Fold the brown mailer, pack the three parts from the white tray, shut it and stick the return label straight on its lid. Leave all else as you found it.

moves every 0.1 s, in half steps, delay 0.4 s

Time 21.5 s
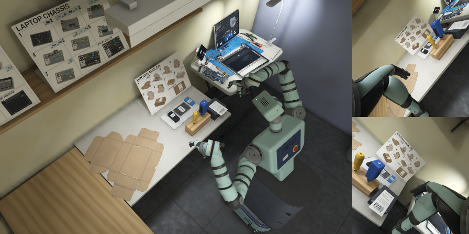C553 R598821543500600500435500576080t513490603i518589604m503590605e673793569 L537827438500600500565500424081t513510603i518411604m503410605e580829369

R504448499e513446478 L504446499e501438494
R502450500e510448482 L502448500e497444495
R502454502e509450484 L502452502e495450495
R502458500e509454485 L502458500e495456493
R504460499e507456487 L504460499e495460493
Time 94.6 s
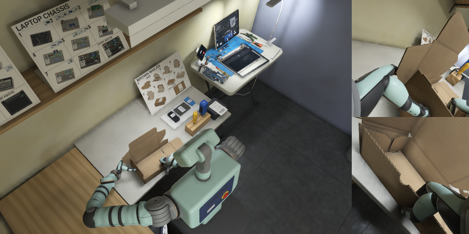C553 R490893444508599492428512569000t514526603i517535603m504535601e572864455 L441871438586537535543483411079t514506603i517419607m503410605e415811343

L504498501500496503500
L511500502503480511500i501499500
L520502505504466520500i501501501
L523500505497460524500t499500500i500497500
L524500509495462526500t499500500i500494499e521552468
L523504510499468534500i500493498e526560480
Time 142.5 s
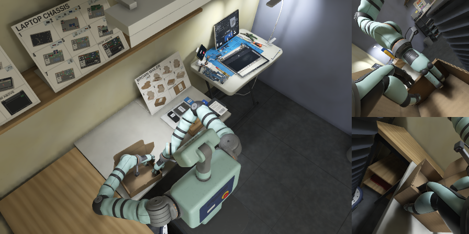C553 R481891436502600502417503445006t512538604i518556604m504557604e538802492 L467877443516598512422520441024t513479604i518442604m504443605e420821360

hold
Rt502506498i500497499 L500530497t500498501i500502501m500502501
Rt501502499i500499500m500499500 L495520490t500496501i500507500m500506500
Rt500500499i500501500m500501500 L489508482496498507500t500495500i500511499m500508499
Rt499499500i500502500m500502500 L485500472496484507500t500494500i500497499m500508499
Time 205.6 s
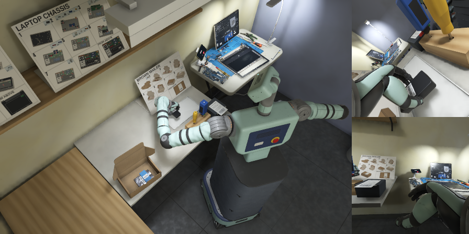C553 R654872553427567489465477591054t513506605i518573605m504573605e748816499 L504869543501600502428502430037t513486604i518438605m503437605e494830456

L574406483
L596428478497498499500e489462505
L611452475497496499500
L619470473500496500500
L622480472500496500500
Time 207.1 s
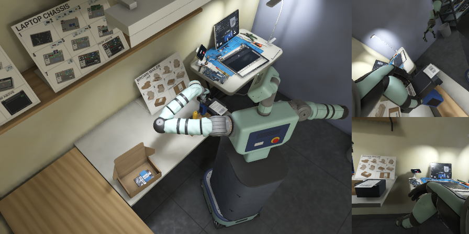C553 R654872553427567489465477591054t513506605i518573605m504573605e748816500 L551831533500600500433500426037t513486604i518438605m503437605e486807466

hold
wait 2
B499504503
B496511508
B492520513
B489528519
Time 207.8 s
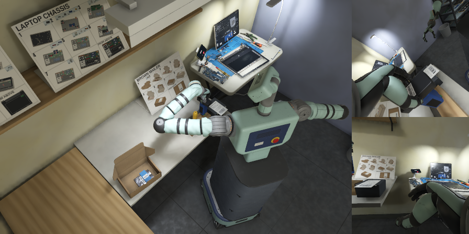C553 R655872553427567489465477591054t513506605i518573605m504573605e748816500 L551831534500600500433500426037t513486604i518438605m503437605e486807466

B487535524
B484542529
B481548533
B479553536
B478557539
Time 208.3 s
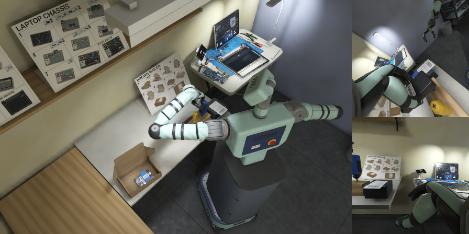C553 R639872547427567485460477589054t513506605i518573605m504573605e735816499 L537831521500600500437500422037t513486604i518438605m503437605e476807449

B476560542
B475563543
B475564543
B475564544
B475562543
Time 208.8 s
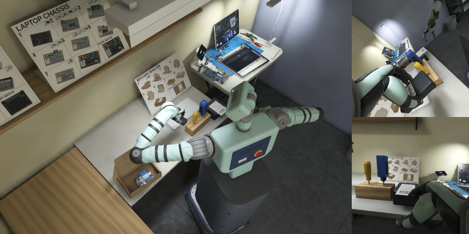C553 R601872528430567474448477582054t513506605i518573605m504573605e704816494 L504831488500600500449500414037t513486604i518438605m503437605e454807408

B476560541
B477557539
B479553537
B481548533
B484542528
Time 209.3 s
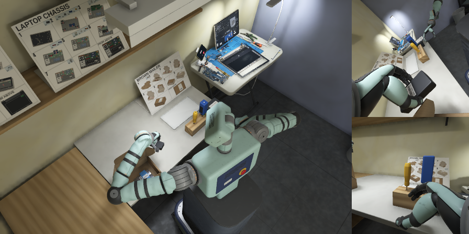C553 R562872499436567463435477572054t513506605i518573605m504573605e669816483 L472831444500600500464500407037t513486604i518438605m503437605e436807357

B487535524
B489527519
B492520513
B496512508
hold
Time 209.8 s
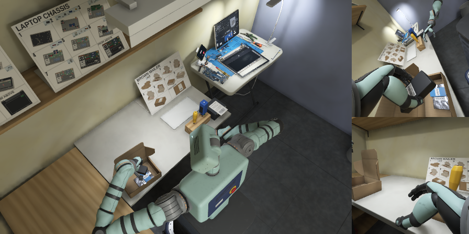C553 R536872474441567456427477564054t513506605i518573605m504573605e645816472 L454832408500600501476501403037t513486604i518438605m503437605e429807319

hold
hold
hold
hold
hold
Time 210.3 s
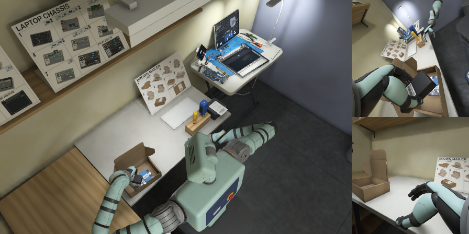C553 R531872468442567454425477562054t513506605i518573605m504573605e639816468 L451831400500600500478500402037t513486604i518438605m503437605e428807310

hold
hold
hold
E489500
E464500
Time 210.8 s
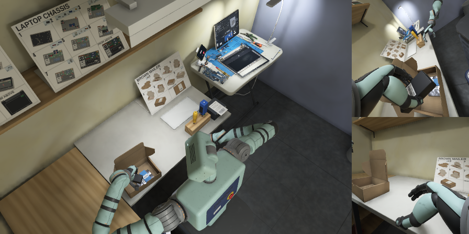C553 R531872468442567454425477562054t513506605i518573605m504573605e639816468 L451831400500600500478500402037t513486604i518438605m503437605e428807310

E430500
E399500
E379500
E375500
E387500
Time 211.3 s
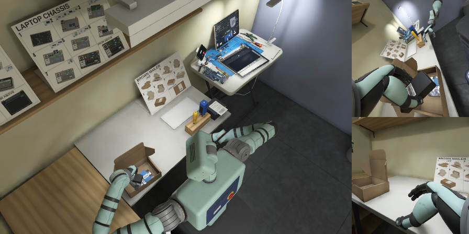C553 R532872469442567454425477562054t513506605i518573605m504573605e639816468 L451831401500600500478500402037t513486604i518438605m503437605e428807310

E413500
E448500
hold
hold
hold
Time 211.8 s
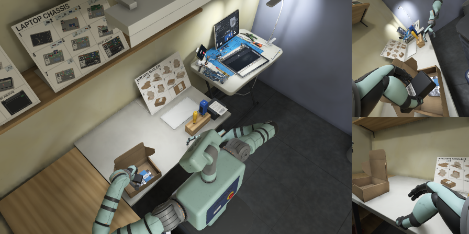C553 R532872469442567454425477562054t513506605i518573605m504573605e639816468 L451831401500600500478500402037t513486604i518438605m503437605e428807310

hold
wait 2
R517470503510492518500t500498500i500502500m500502500 L500528514503518503500
R524442507519484535500 L499558533504538504500
R483436500519484532500 L502568538504544504500
R431440493516488527500 L500568540506542506500
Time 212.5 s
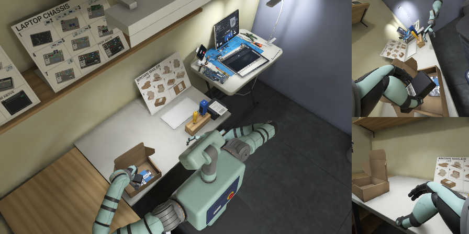C553 R532872469442567454425477562054t513506605i518573605m504573605e639816468 L451831401500600500478500402037t513486604i518438605m503437605e428807310

R407442489511490523500 L499570538506542506500e516568547
R401442486509492520500 L499570538506542506500e519562549
R400442485510492518500 L500574537506540506500i498515496m501508498e520556548
R400444485510492518500 L502576533504536507500e521552544
R400444485510494518500 L500574525503524506500
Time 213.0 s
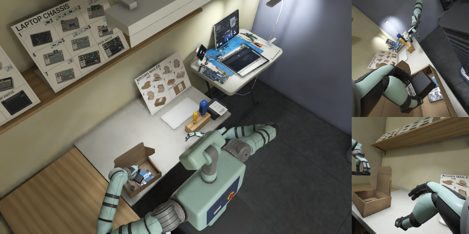C553 R524858469431557455428451548057t513504605i518575605m504574605e636821469 L451848410497600505446502416037t513486604i518438605m503437605e430826322

R401446486510494518500 L497568517503510503500
R409452489509492517500 L499560507
R418460489509492517500 L500550503501500501500
R428468493509494517500 L500540500
R442478499509494514500 L501534499
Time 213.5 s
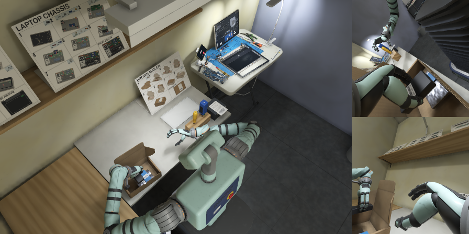C553 R496843465425549455434435538057t513504605i518575605m504574605e613834481 L450870420495599509423502437037t513487604i516438605m504437605e436840332

R466488500506496508500 L501532499
L501528499
L501514499
hold
L501496499
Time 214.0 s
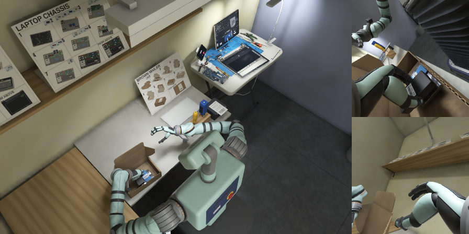C553 R475835463422541452442423528057t513504605i518575605m504574605e595839485 L450884421495599509422502437037t514487605i516438605m504437605e441846332

Lt501477495i500514497
hold
hold
hold
R504496499
L500496497
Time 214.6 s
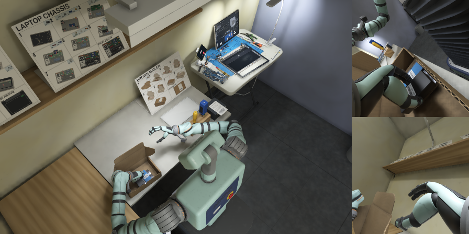C553 R475835463422541453443423528057t513504605i518575605m504574605e594839485 L450887421495599510422502437037t513487605i516438605m504437605e442847332

R501496499
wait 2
Lt500488498i500507499m500504499
Lt500499500i500501500m500501500
Lt500501500i500499500m500499500
Lt500501500i500498500m500498500
Lt500501500i500498500m500498500
Lt500502500i500497500m500497500
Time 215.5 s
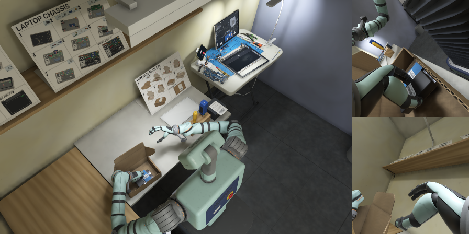C553 R475835463422541453443423528057t513504605i518575605m504574605e595839485 L449887420495599510422502437037t513487605i516437605m504437605e442847332

Lt500507500i500492500m500492500
Lt500507500i501491500m500491500
Lt499505500
hold
hold
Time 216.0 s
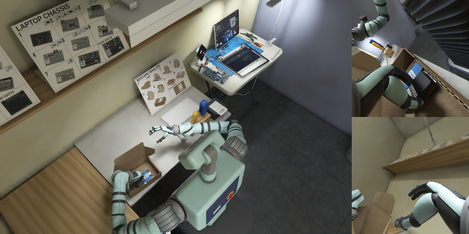C553 R475835463422541453443423528057t513504605i518575605m504574605e595839485 L449887420495599510422502437044t513490605i517434605m504434605e442847332

hold
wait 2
R490498490 L507488499
R469502475 L514472500503500503500
R452508466501500501500 L523470500507500504500
R448514465501498501500 L533484498509500506500e516512493
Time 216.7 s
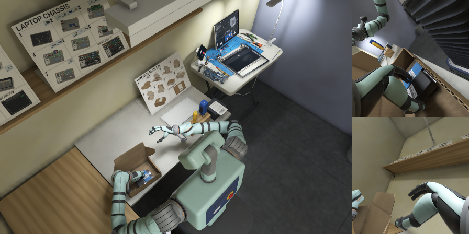C553 R475835463422541453443423528057t513504605i518575605m504574605e595839485 L449887420495599510422502437058t513496605i517426605m504426605e442847332

R450516468506498503500 L541494498509500506500e521520493
R455514469511496506500 L544498501509500506500e521520493
R469510475521492510500 L544498501510500507500e523520494
R490502487533488515500 L542496500510500507500
R504500496540486522500 L534496500507500504500
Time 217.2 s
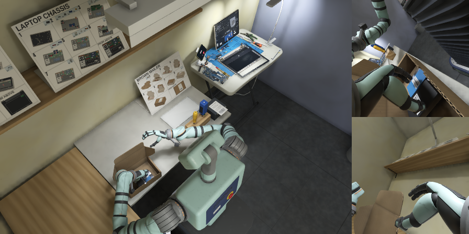C553 R463838455422540452444422526057t513504605i518575605m504574605e582845481 L456883421490598515422502437058t513496605i517426605m504426605e444848330

R508498497543484522500 L517498500503500503500
R508500497543484522500
R508500497544484524500
R508502494545484522500t497499500i501499501
R510506493547486521500t496499500
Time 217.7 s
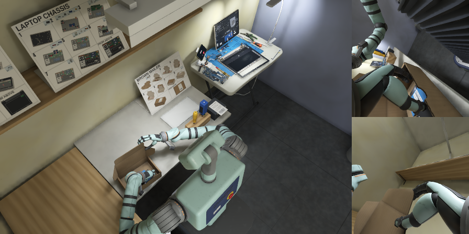C553 R460840452420541456456410494058t515504605i517575605m504574605e575844482 L465883422485597521422502437058t513496605i517426605m504426605e448852328

R511508491547488521500t494499500e494492506
R513510490548488522500t492498499i502496501
R511518491548486520500t491497499i502495501
R508526494547484518500t490495499i502494501 Li501500500
R506536497537486514500t490493499i502493500
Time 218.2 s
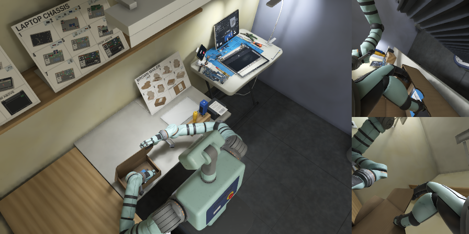C553 R462841450417541463479415452057t518506605i517578605m504574605e574840485 L465883422485597521422502437058t513496605i517425605m504426605e449852328

R501544499521492507500t490492499
R500546503504500501500i503492500
R499548507489506494500t494492498
R499538507484508493500t496492498i502493500
R499518504t498493499i501493500
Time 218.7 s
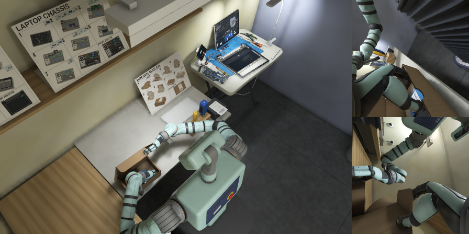C553 R463849448415540467498434425055t511507605i517577605m504574605e572839486 L465883422485597521423502437059t513496605i517425605m504426605e449852328

R513504510499502499500t500495499 L499480499
R537496522t501496500 L492452497
R554492531494504492500t503499501i499495500m500499500 L474438486500498494500
R558492535482506479500t504508501i499495500m500498499 L455442466500496486500e469462466
R554492537472510469500t504510501i499500500 L433458445498492476500e480462441
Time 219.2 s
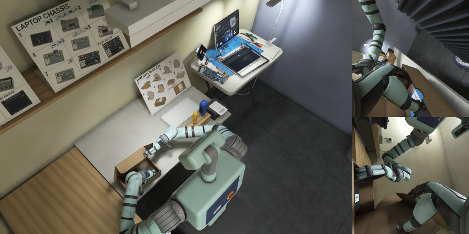C553 R464857450415540467493428431061t508501603i519574605m503576605e573844482 L465881422485597521422502437059t513496605i518425605m504426605e448852329

R547490535467512465500t502503500i499506500m500499500 L416476425497488466500e493464425
R531490531464514462500 L406488416498486462500
R509490525463514461500 L405492414498484459500
R493490524463514461500 L405492414497484460500
R486490526464514462500 L403492416497484460500
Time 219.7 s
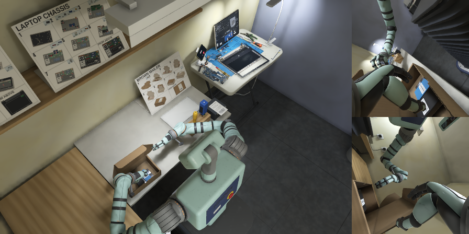C553 R478855460422552464472420446053t512507605i518570605m504574605e588837487 L451869410501598520428515432059t512496605i518425605m504425605e441841316

R486488526464514462500 L405486437500482458500
R487488524464514462500 L408476474503480455500e480492528
R483490517467512465500 L412464509504476453500e478514562
R475492506473510470500 L421458540505474452500e479526586
R476494499482508479500 L431458558507474453500e482526600
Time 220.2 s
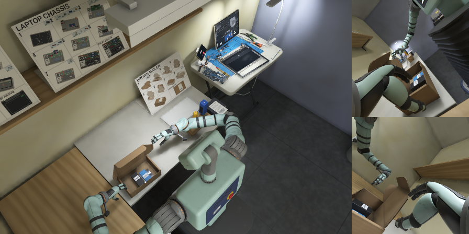C553 R477854467440564453436426480057t512504604i517574605m503574605e588826493 L426866388535591523450539423059t512496605i518425605m504425605e441832304

L442458567507476456500e488522603
L472468571506482466500e499522589
L509482571503490483500e513530566
R504494499 L523492554500494494500e517528542
L516496524e510514521
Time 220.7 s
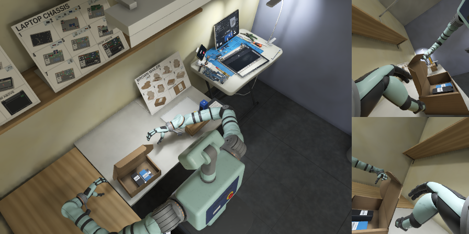C553 R472853468451567444419441501057t512504604i517574605m503574605e581817497 L405855399564566540490559420059t512496605i518425605m504425605e435837327

hold
hold
hold
R501498499
L503498500
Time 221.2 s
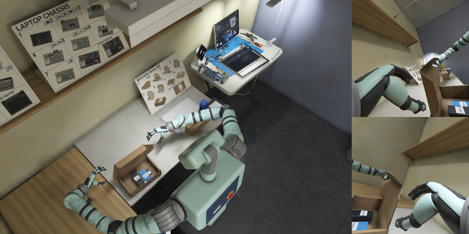C553 R472852468451567444420441500057t512504604i517574605m503574605e582817497 L407852410567560544499560420059t512496605i518425605m504425605e438842336

L504498499
L504498499
hold
hold
R484496493511488500500
R466494486521476501500 L506496503
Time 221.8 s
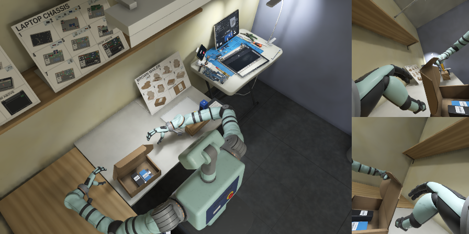C553 R472853468451567444420441500057t512504604i517574605m503574605e582817497 L407853410567560544499560420059t512496605i518425605m504425605e438842336

R459494485523474500500 L521496518499504507500
R463496483521476498500 L538496532497506511500
R469496480514486500500 L541494535497504508500
R476494479 L538494530499500504500
R491496483493508499500 L530496518501496499500
R503498489483516497500 L518496507500494494500
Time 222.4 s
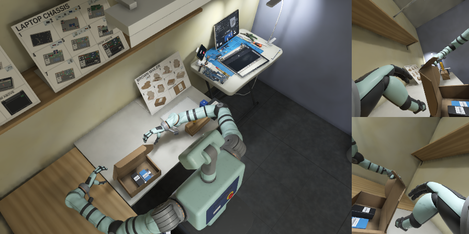C553 R465853465460574446422442479057t512504604i517574605m503574605e568811498 L410853413566563542496559419059t512496605i518425605m504425605e439844337

R507498493477520497500 L513498504500492492500
R506500491476520499500 L513498504501492493500
R500500483475524500500 L517498508
R494500475473526502500 L521496513
R490500473483518503500 L523496514499498499500t501499500
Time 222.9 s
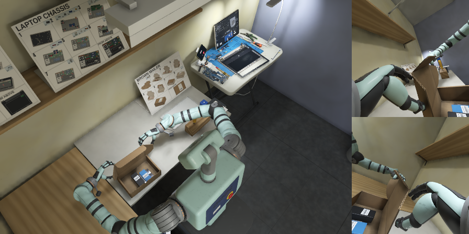C553 R461852461459572444420442484057t512504604i517574605m503574605e567814497 L417853419565563543497558419059t512497605i518425605m504425605e443848336

R483498472492510503500 L524496513
R479496473500500500500 L524498513501502501500
R479496476506494500500t502502501 L523498514501504501500t501497500
R489498486t502503501 L516498510t502497500
R497498494t502505501 Lt502496500
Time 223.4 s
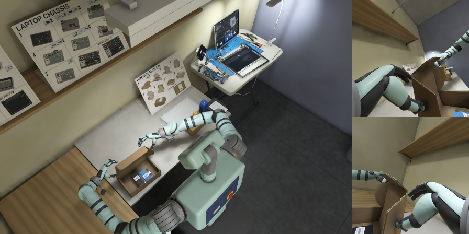C553 R459853456448561440419442511059t512503604i517574605m503574605e570825494 L422853422565562545502558418060t512498605i518425605m504425605e446850336

L504496499501500501500
Rt502505500 Lt502496500
L503498500
R500498503503496503500t502505500 L504498507503500500500t503496500
R497498508504494504500 L506498511504500501500
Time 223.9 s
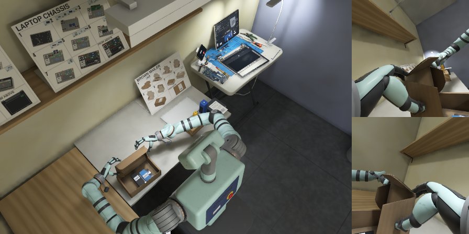C553 R456853452449562440419442509060t512502604i517574605m503574605e566824493 L425853425565562544500558419060t512497604i518425605m504425605e446851337

R496498518503494503500t502505501 L506498517503498503500t503496501
R493498527501494501500 L503496523501494501500
R492498531501494501500 L502496527500494500500
R493498530500494500500t499503500 L500496525500494500500t501496500
R494496525500496500500t499502500 L499498521501494501500
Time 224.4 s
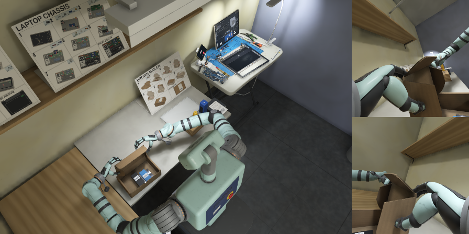C553 R455853454450562440420440505058t514504604i517574605m503574605e564823494 L425853426564562545499560420058t513496604i518425605m504425605e447851339

R496496521501496501500 L501498516501494501500
Rt499501500 L503496508t500497500
Rt498501500
R501498499 Lt500498501
hold
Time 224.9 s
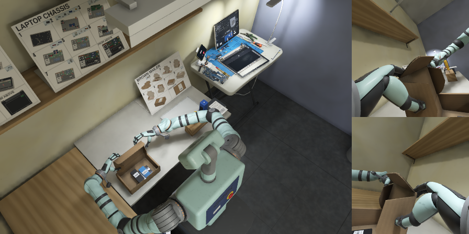C553 R453853461453562437420440501056t514506605i517574605m503574605e561821494 L425853433561563548502560420057t514495604i518425605m504425605e447852343

Rt499500499 Lt500498500
R503498497501500501500 L503498497501500501500
R508500483509500508500 L510500484509502508500t499498500
R517502469517500514500 L517502469517504517500
R522504460521498518500 L520504463518506521500
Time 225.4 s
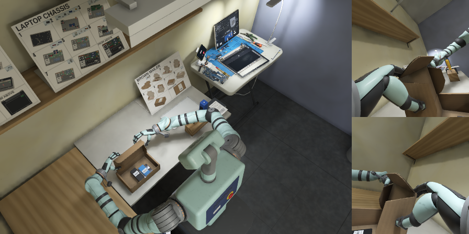C553 R453853462454562437420440500056t513505605i517574605m503574605e561820494 L425853433561562549503560420058t513496605i518425605m504425605e447852343

R524506462523498520500t501501501 L521506465520506523500
R524510467523496520500 L525510469520508523500i500501500
R525514472523492520500 L527514473520508525500i500502500
R525514472524492521500 L527516476520508525500
R524516473524492521500t502501500 L525516474520510523500
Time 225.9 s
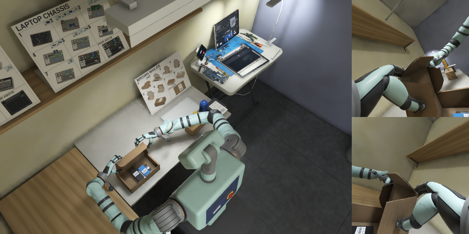C553 R456854456447565445427432491057t511504604i517574605m503574605e567826493 L428854427554564554492568427058t513496605i518424605m504425605e452856337

R525518474524492515500 L525520474517510523500t499499500i500504501
R527522476524492513500 L524522473513508524500
R528524480523496511500t502501500 L518522473510504524500
R527522484520500508500 L514522474507500521500t500498500i500502500m500501500e528514489
R517512491513500504500 L508514483504500513500t501492500i500505500m500503500
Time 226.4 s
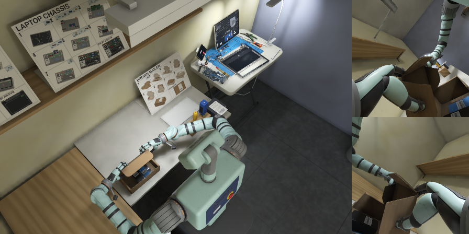C553 R463859449438565457442424470058t512504604i517575605m503574605e573834489 L434859420543565563470576442059t513496605i517424605m504425605e460861333

R507502499 L504504493t502485499i500510500m500505499
Rt499500500
Lt501489499i501511500m500505500
Lt500495500m500504500
Lt499498500i501508500
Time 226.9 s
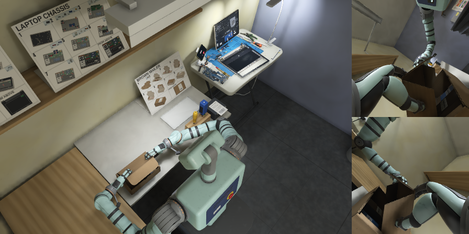C553 R469864446433567466449426456058t514504604i517575605m503574605e578836488 L438864415533567567456574448056t512494605i517424605m504427605e466864330

Lt499500500i501505500m500501500
R504494499 Lt499501500i500504500m500499501
R521484507 Lt499501500i500503500
R538470513499502501500 Lt499501500m500499500
R548454497492506500500
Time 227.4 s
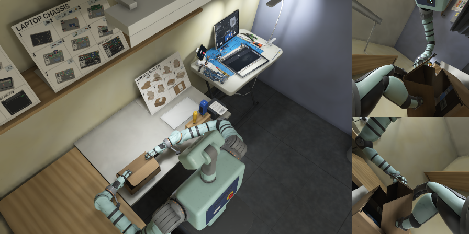C553 R469864446434567466449426456057t513504604i517575605m503574605e578836488 L438864415533567567456574448044t513487604i517428605m504433605e466864330

R549442476483510500500 Li501502500
R549438462477512500500 Lt499500500
R544438456477512500500
R527446450479510502500
R505458443482508501500
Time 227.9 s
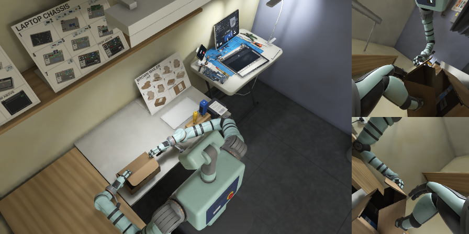C553 R477857446433565466447425461057t513504604i517575605m503574605e588832490 L438864415533567567456574448048t513490604i517428605m504432605e466864330

R470476439490504501500
R439494437
R429506438
R432510444e409524481
R436510451e418520478 Lm500499500
